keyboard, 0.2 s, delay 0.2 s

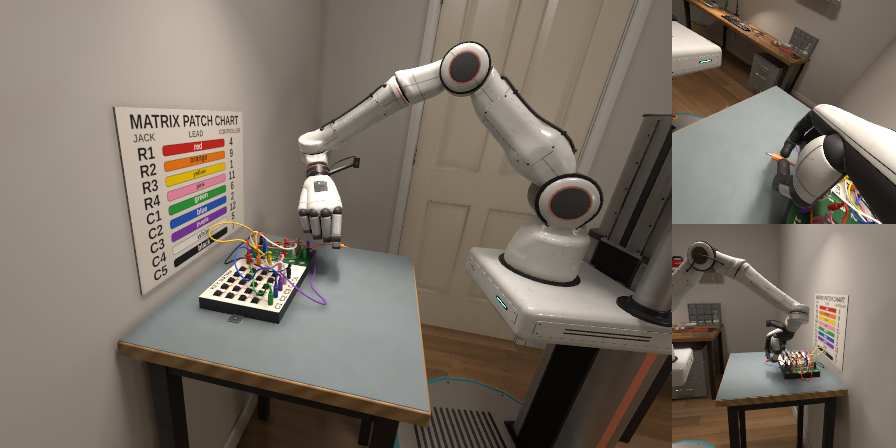R 28 338 746, 20 98 -5, 5 -6 -100, 0, tips 24 52 154, 27 77 156, 9 64 88, -15 61 79, -31 60 72. Base. Camera 413, 3 34 94, 100 -9 0

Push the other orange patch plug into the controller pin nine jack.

> a17 r23 w5 k2 e3 j10 thumb 0 3 -1 index 0 -2 -1 ring 0 0 -1
